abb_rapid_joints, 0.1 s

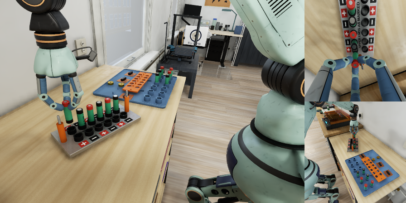R joints -23 29 79 -5 62 -100, 506 216 110, -1 0 -100, -57 82 0, 13, tips 0 -15 146, 12 7 146, -12 7 146. Torso joints 201. Base. Camera 168 508 353, 28 -83 -49, -93 -35 6
MoveAbsJ [-22.9,29.4,79.4,-4.5,62.3,-99.8], vmax, fine, tool0;
g_MoveTo 12.8;
Set_thumb [0.0,-14.5,146.0];
Set_index [12.4,7.3,146.0];
Set_middle [-12.3,7.2,145.6];
Set_torso [201.3];
Set_base [0.0,0.0,0.0];

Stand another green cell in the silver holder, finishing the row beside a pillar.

MoveAbsJ [-22.8,30.0,80.6,-4.6,60.1,-99.7], vmax, fine, tool0;
g_MoveTo 0.0;
Set_thumb [0.0,-2.9,140.5];
Set_index [-1.0,-1.2,138.0];
Set_middle [1.2,-1.0,138.0];
